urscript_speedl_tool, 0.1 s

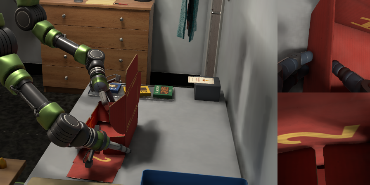R -100 686 1163, 10 64 76, -99 -4 17, 126, tips 0 -91 136, 12 80 142, -12 84 140. L -82 660 1378, 40 81 -44, -17 -40 -90, 25, tips 0 16 148, 12 -24 150, -12 -28 149. Camera 1486, 1 38 92, 100 -3 0

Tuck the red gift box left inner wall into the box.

speedl(in_tool([0.000, 0.000, 0.000, 0.00, 0.00, 0.00]), a=5) # right
rq_move(0) # right
set_thumb([0.000, 0.000, 0.000]) # right
set_index([0.000, 0.009, 0.000]) # right
set_middle([0.000, 0.017, -0.010]) # right
speedl(in_tool([-0.005, -0.034, 0.010, 0.49, 0.17, 0.23]), a=5) # left
rq_move(238) # left
set_thumb([0.000, 0.000, 0.000]) # left
set_index([0.000, 0.000, 0.000]) # left
set_middle([0.000, 0.000, 0.000]) # left
